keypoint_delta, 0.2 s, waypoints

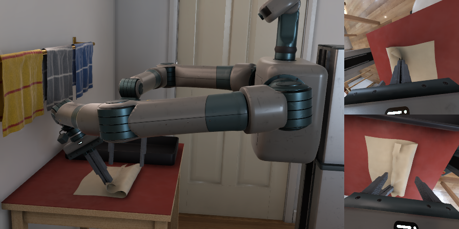R -144 475 1273, -3 97 -25, 99 0 -10, 98. L -196 506 1187, 53 85 -6, -84 53 9, 2. Base. Camera 539, 1 23 97, 100 -3 0

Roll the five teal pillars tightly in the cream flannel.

R498513487527504518478504523 L500500500496501500504497499 B500500500
